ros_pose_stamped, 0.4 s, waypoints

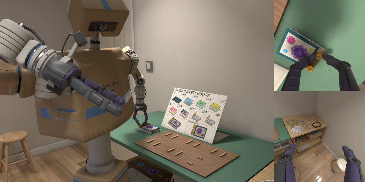R 317 -413 481, 80 28 -53, 40 -91 13, 126, tips 0 -74 146, 0 74 147. L -73 639 48, 0 0 -100, -99 -16 0, 15, tips 0 16 146, 0 -16 146. Base. Camera 531 -808 597, -39 90 -20, 92 39 -3
right_pose: {position: {x: 0.3168, y: -0.4133, z: 0.4810}, orientation: {x: -0.848, y: -0.213, z: -0.484, w: 0.042}}
right_gripper: {position: 0.1261}
right_thumb: {thumb_x: 0.0000, thumb_y: -0.0744, thumb_z: 0.1461}
right_index: {index_x: 0.0000, index_y: 0.0736, index_z: 0.1467}
left_pose: {position: {x: -0.0730, y: 0.6385, z: 0.0479}, orientation: {x: -0.762, y: 0.648, z: 0.001, w: 0.001}}
left_gripper: {position: 0.0152}
left_thumb: {thumb_x: 0.0000, thumb_y: 0.0155, thumb_z: 0.1459}
left_index: {index_x: 0.0000, index_y: -0.0162, index_z: 0.1465}
base: {forward: 0.0000, left: 0.0000, turn_left: 0.000}

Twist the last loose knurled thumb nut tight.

right_pose: {position: {x: 0.3169, y: -0.4124, z: 0.4813}, orientation: {x: -0.848, y: -0.213, z: -0.483, w: 0.042}}
left_pose: {position: {x: -0.0715, y: 0.6383, z: 0.0431}, orientation: {x: -0.387, y: 0.922, z: 0.000, w: -0.001}}
left_gripper: {position: 0.0010}
left_thumb: {thumb_x: 0.0000, thumb_y: 0.0075, thumb_z: 0.1433}
left_index: {index_x: 0.0000, index_y: -0.0041, index_z: 0.1424}
